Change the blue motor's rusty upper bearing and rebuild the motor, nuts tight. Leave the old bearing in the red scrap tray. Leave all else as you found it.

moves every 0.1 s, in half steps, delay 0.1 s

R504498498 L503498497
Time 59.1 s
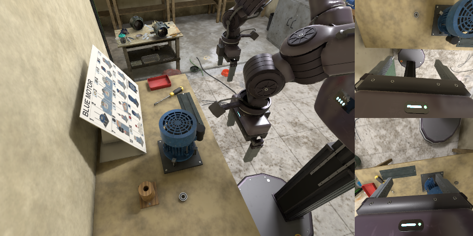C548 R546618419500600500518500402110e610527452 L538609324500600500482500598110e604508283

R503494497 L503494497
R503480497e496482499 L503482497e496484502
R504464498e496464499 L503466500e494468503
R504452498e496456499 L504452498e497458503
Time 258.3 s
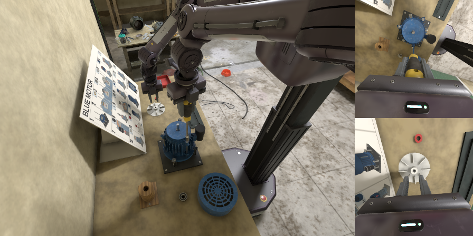C548 R459687449501600500597499524026e510569476 L504617360502600502592498539033e548520305

L507498498501618501500e503474520
L508498497500618500500
L508498497500618500500
L506498497501618501500e506472525
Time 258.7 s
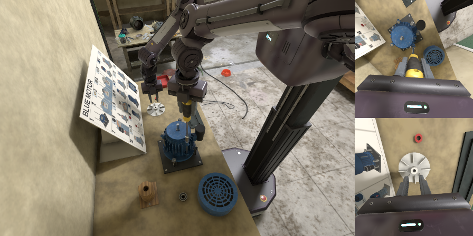C548 R459687449501600500597499524026e510569476 L505617359503600500588498452033e549515308

L504498496501616501500
L505498494500616500500
L503498494500618500500e502488516
L503498494501618501500e499500501
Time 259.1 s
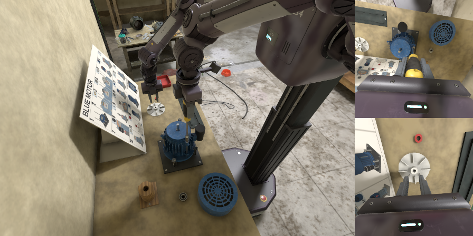C548 R459687449501600500597499524026e510569476 L505617359502600499518498402033e551508313

L501498493501618501500e499500501
L500498494500618500500e497504500
L501498496500618500500e496508499
L500498497500618500500e499504499
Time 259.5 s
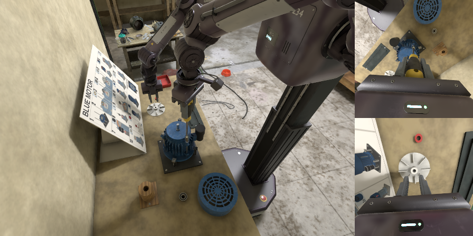C548 R459687449501600500597499524026e510569476 L505617358500600498434499425033e552508313

L500498497500618500500e500498503
L501498499500618500500e497504497
L500498500500616500500e497504497
L500500500500616500500e496506499
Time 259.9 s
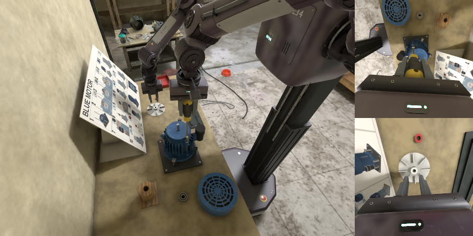C548 R459687449501600500597499524026e510569476 L504617358498600498400499504033e552508312

L500498500500618500500
L500498500500610500500
L503504500500568500500
L503510500500524500500
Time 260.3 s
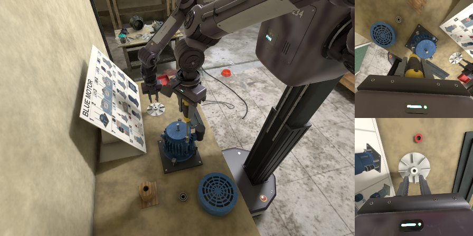C548 R459687449501600500597499524026e510569476 L503617358498600500438499579033e553506314

L503508497
L503502497
hold
hold
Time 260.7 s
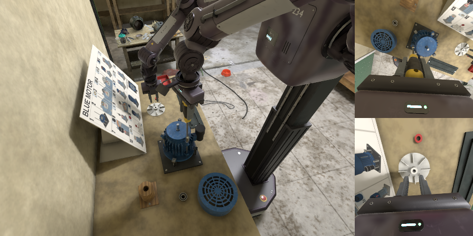C548 R459687449500600500597499524026e510569476 L503618358498600500447499585033e553506314

L504502496500450500500
L504502496500400500500
L507502496500382500500
L507502496500380500500
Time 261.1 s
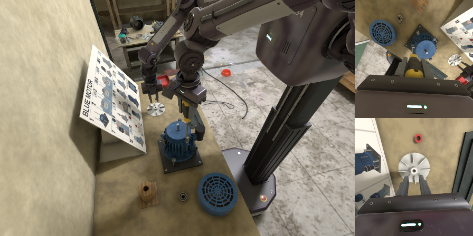C548 R459687449501600500597499524026e510569476 L503618358498600499421499561033e552509312

L508502497500380500500
L508502497501380501500e488528486
L508502500501380501500e488528489
L507502501501380501500
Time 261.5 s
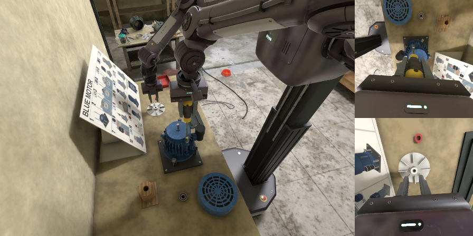C548 R459687449501600500597499524026e510569476 L504618358499600498403498476033e550514308

L506502503501380499500
L504502501503380500500
L504502501501380501500e490530490
L504502501501380501500
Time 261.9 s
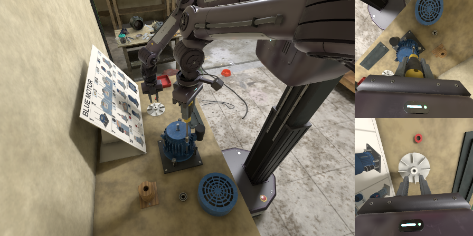C548 R459687449501600500597499524026e510569476 L505618358501600498448498415033e548521305

L503502503500380500500e494512500
L503502503500380500500e496506502
L503502503499380501500e497506500
L501502501500382500500e497506500
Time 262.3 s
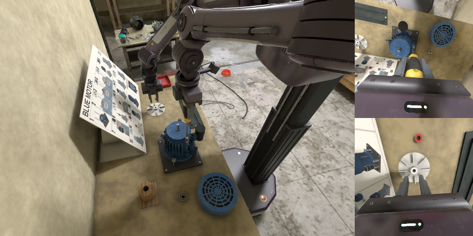C548 R459687449501600500597499524026e510569476 L505618359502600499544498410033e547524304

L500502500500380500500e497510497
L499502499501380501500e499506499
L499502499501380501500
L499502499500380500500e497508497
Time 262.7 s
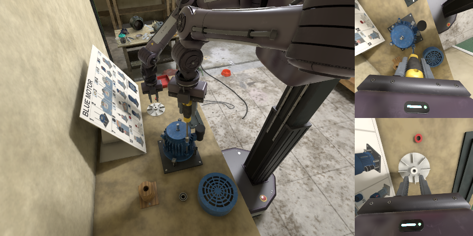C548 R459687449501600500597499524026e510569476 L504618360502600501594498467033e547524304

L500502497500380500500e499502501
L500502497500380500500e499506499
L501502496500380500500e499504499
L500504494500382500500
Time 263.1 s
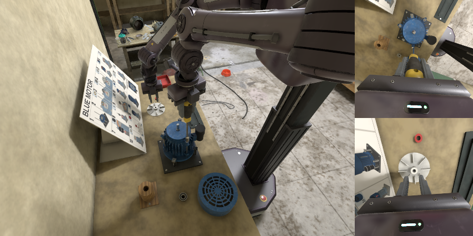C548 R459687449501600500597499524026e510569476 L503618360500600502578498563033e547525302

L503504494500382500500e496520493
L503502494500388500500
L503498494500430500500
L503494497500482500500
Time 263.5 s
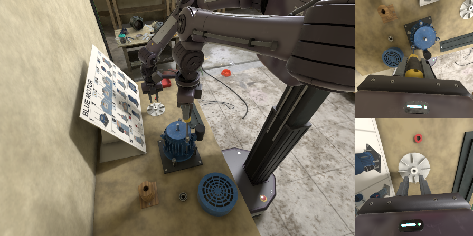C548 R459687449501600500597499524026e510569476 L503618359499600501503499600033e547528301

L503492500500544500500
L506490503500592500500
L506492503500614500500
L506496503501618501500
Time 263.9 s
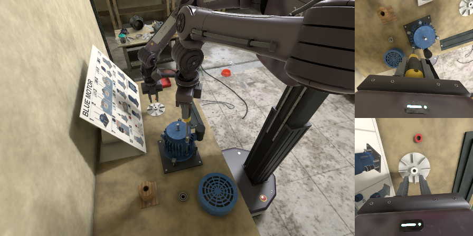C548 R459687449501600500597499524026e510569476 L503617359499600501518499598033e547527301

L506498500500616500500e500480514
L506498500500616500500
L506498500500618500500e501474520
L507498498500618500500
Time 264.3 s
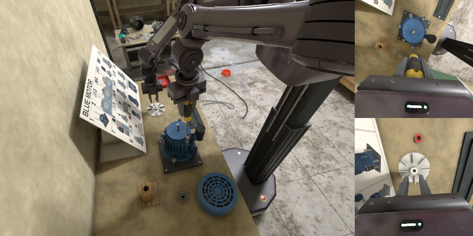C548 R459687449501600500597499524026e510569476 L504617359501600502587499549033e548523303

L507498498500618500500e503472520
L508498497500618500500
L507498496500618500500
L507498496501616501500e506472522
